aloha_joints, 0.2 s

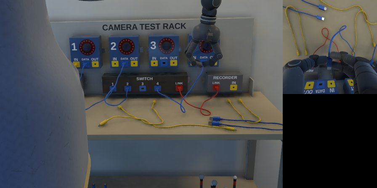R joints 102 63 -109 82 -74 9 27, 819 -609 988, 11 9 -99, 12 99 10, 6, tips 0 -17 159, 15 9 160, -15 15 160. Torso joints 749. Camera -501 -284 1294, 95 -5 -30, -6 -100 -3
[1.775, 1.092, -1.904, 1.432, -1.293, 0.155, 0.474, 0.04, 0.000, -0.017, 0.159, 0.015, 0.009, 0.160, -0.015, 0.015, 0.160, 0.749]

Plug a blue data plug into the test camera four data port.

[1.737, 1.019, -1.907, 1.257, -1.270, 0.181, 0.410, 0.00, 0.000, 0.003, 0.146, 0.015, -0.007, 0.150, -0.015, -0.002, 0.151, 0.749]
